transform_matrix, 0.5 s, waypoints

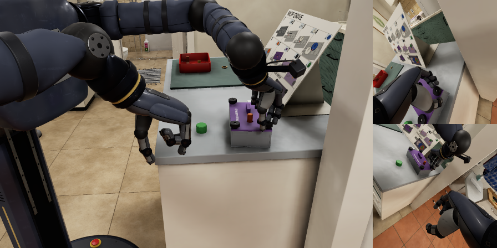R 452 -107 1006, 0 0 -100, 69 72 0, 27, tips 15 17 124, 15 75 125, 6 43 74, -10 41 66, -21 39 59. L 593 174 950, 1 0 -100, -30 -95 0, 32, tips 15 -23 124, 24 -70 125, 6 -70 125, -10 -40 66, -22 -39 59. Base. Camera 656 -509 1286, -34 83 -45, 93 36 -4
right matrix: -0.721 0.693 0.003 0.452 0.693 0.721 -0.001 -0.107 -0.002 0.001 -1.000 1.006; gripper: 0.027; thumb: 0.015 0.017 0.124; index: 0.015 0.075 0.125; middle: 0.006 0.043 0.074; ring: -0.010 0.041 0.066; little: -0.021 0.039 0.059
left matrix: 0.953 -0.304 0.007 0.593 -0.304 -0.953 -0.005 0.174 0.008 0.002 -1.000 0.950; gripper: 0.032; thumb: 0.015 -0.023 0.124; index: 0.024 -0.070 0.125; middle: 0.006 -0.070 0.125; ring: -0.010 -0.040 0.066; little: -0.022 -0.039 0.059
base: 0.000 0.000 0.000

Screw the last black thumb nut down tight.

right matrix: -0.721 0.693 0.003 0.451 0.693 0.721 -0.001 -0.107 -0.003 0.001 -1.000 1.006; thumb: 0.015 0.018 0.124; middle: 0.006 0.043 0.073; little: -0.021 0.038 0.059
left matrix: 0.973 -0.230 0.002 0.593 -0.230 -0.973 0.000 0.175 0.002 0.000 -1.000 0.950; ring: -0.010 -0.040 0.065; little: -0.021 -0.039 0.059
base: 0.000 0.000 -0.001
